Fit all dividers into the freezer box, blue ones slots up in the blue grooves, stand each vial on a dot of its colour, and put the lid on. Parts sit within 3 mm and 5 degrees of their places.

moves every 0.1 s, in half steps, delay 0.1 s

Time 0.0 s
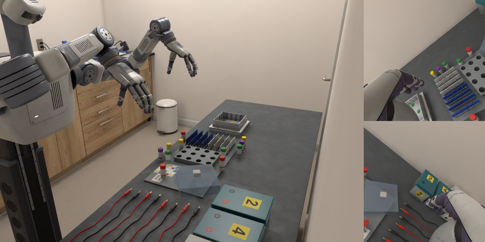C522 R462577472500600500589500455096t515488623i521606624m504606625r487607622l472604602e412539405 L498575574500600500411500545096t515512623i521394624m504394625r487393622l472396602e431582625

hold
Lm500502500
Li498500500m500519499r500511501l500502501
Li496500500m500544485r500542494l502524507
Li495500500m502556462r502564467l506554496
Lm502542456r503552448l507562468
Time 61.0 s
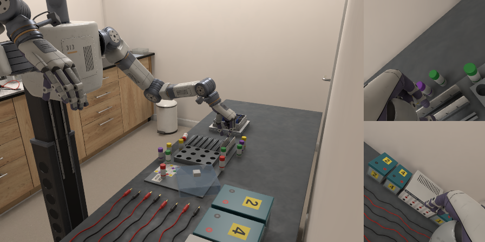C522 R431552413500600500589500454096t515488623i521606624m504606625r487607622l472604602e335538409 L547638544500600500411500546004t515467625i516439626m507457574r490459566l479461560e466607611

L500530500498500501500t500494500i500506500
L500514500t500494500i501506500
Lt500495500i501506500
Lt500494498i501506498r500500499l500500499
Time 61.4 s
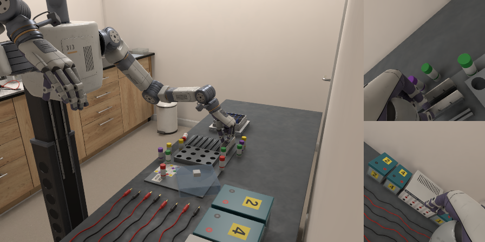C522 R431552413500600500589500454096t515488623i521606624m504606625r487607622l472604602e335538409 L547645544500600500411500546000t515461625i516445626m507457574r490459566l479461560e464608610

L500498500t500490496i501509496m500500497r500500497l500500498
L500484500t501490496l501500497
L501462502i502509497m500500497r500500497
L503434512500498500500m500500497r500500497l501499497
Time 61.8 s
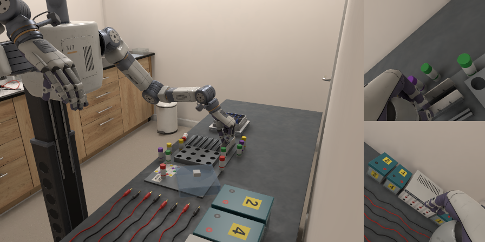C522 R431552413500600500589500454096t515488623i521606624m504606625r487607622l472604602e335538409 L546644544500600500411500546000t515458624i516446626m507457572r490459564l479461558e464608610

L506418521500492500500m500500497
L508428529499480498500m500500497r500500497l500500498
L510452535501468498500m500500497r500500497l500500498
L511474539501462498500
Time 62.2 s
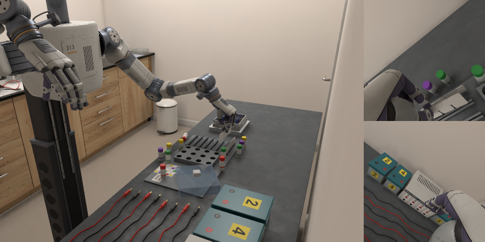C522 R431552413500600500589500454096t515488623i521606624m504606625r487607622l472604602e335538409 L547631548500600499409501541000t515458624i517446626m507457569r491459561l479461555e467606612

L511482540501458498500m500500497r499499497l500499498
L510486543501458498500
L510490545501458498500
L511494547501458498500m500499498r500499498l500499499
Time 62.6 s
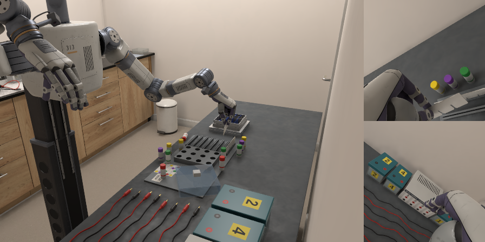C522 R431552413500600500589500454096t515488623i521606624m504606625r487607622l472604602e335538409 L549627555502600500401502516000t515458624i517446626m507457565r490459558l479460553e466606612

L511496547501458498500
L512498544503458497500
L512498544504458499500
L512500544504458499500
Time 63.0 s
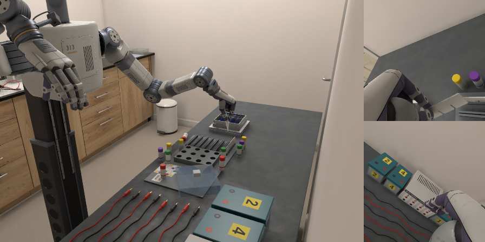C522 R431552413500600500589500454096t515488623i521606624m504606625r487607622l472604602e335538409 L551626564504600502401504489000t515458624i517446626m507456563r490458556l478459552e465607611

L513500546503458497500
L511502547503458497500
L511500547504460499500
L510500545504460499500
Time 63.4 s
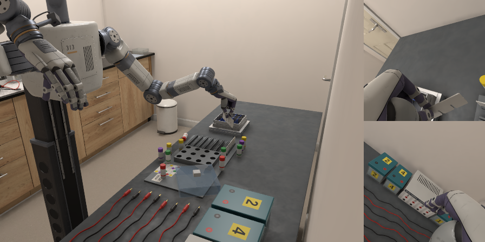C522 R431552413500600500589500454096t515488623i521606624m504606625r487607622l472604602e335538409 L554626573504600505408505462000t515458624i517446626m507456563r490458556l478459552e466608609

L512500544504458499500
L512500544504458499500
L513500546502458499500t502491497m500499499r500499499l500499499
L513500546504458499500e520486488
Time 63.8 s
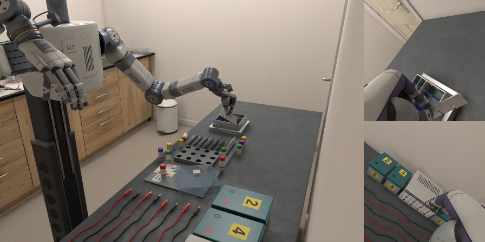C522 R431552413500600500589500454096t515488623i521606624m504606625r487607622l472604602e335538409 L556626582503600508421507439000t515458624i517446626m507456563r490458556l478459552e468607605

L513500546504458499500
L513502546504458499500
L513502546502458499500
L513504546504458501500
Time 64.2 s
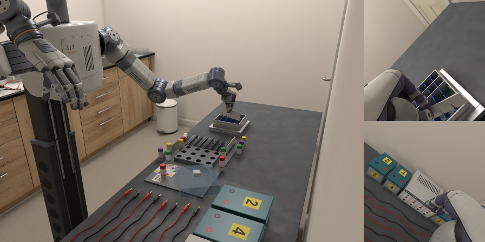C522 R431552413500600500589500454096t515488623i521606624m504606625r487607622l472604602e335538409 L558626591501600510441509420000t516458624i517446626m507455562r490457555l478458551e472604603

L512504544504460501500
L511508539504468501500
L509508531502480499500
L505508517500490500500
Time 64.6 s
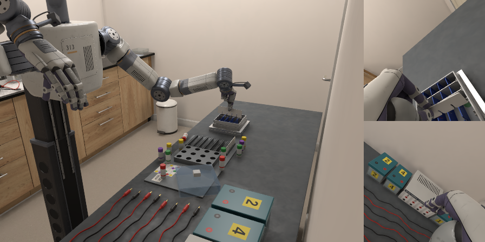C522 R431552413500600500589500454096t515488623i521606624m504606625r487607622l472604602e335538409 L560627599498599512464510407000t516458624i517446626m507455562r490457555l478458551e476601600

hold
R500500500 L500500500
hold
hold
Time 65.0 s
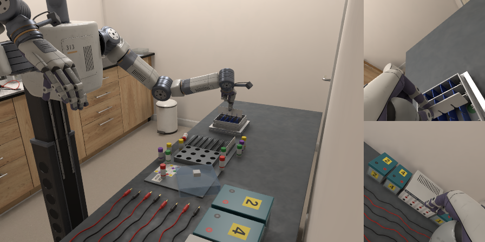C522 R431552413500600500589500454096t515488623i521606624m504606625r487607622l472604602e335538409 L560628601497599512468510406000t516458624i517446626m507455562r490457555l478458551e477600599

L499504498504506501500
L499508496507510502500
L499512496t503491497
L499512498
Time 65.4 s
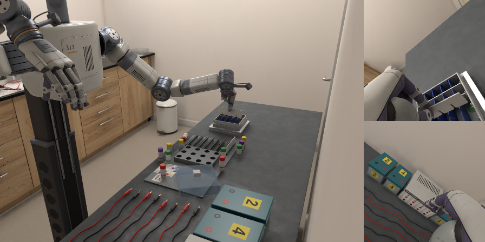C522 R431552413500600500589500454096t515488623i521606624m504606625r487607622l472604602e335538409 L560628601497599514465512407000t516458624i517446626m507455562r490457555l478458551e476601600

L499516498
L499516498
L501512498
L504506499499500498500
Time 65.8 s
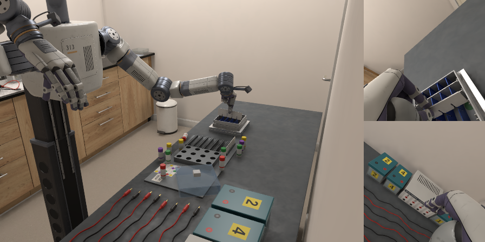C522 R431552413500600500589500454096t515488623i521606624m504606625r487607622l472604602e335538409 L560631601497599515464513408000t516458624i517446626m507455562r490457555l478458551e475602599

L502506499496500493500
L498508501495500489500
L496512501495500489500
L499514502496500493500
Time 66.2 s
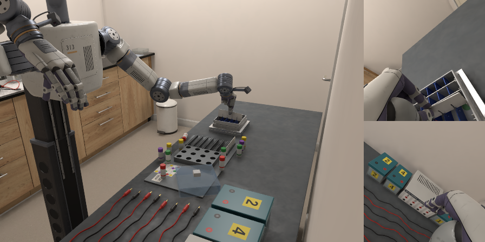C522 R431552413500600500589500454096t515488623i521606624m504606625r487607622l472604602e335538409 L560633601501599513464512408000t516458624i517446626m507455562r490457555l478458551e474603600

hold
hold
hold
hold
